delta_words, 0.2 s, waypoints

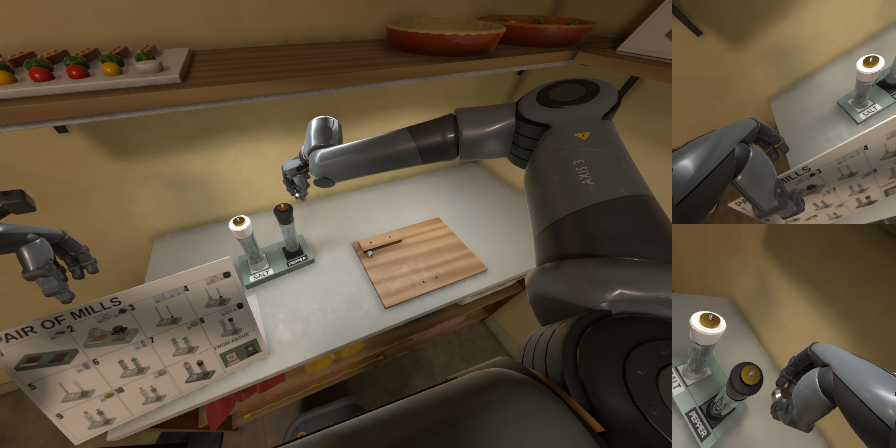R -108 411 505, 0 100 1, -70 -1 71, 17, tips 17 30 123, 25 64 124, 6 62 124, -14 43 56. L -448 347 190, 18 94 -30, 50 -35 -79, 59, tips 17 -9 124, 27 -85 125, 6 -85 125, -16 -85 121. Base. Head -16 47. Camera 684, 0 73 68, 100 0 0

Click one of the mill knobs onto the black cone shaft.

R left 26 up 11 near 7 ccw 1 close 15t501510497i500494498m500495498r500500501 L right 0 open 1t500500500i500500500m500500500r500500500 B500500500
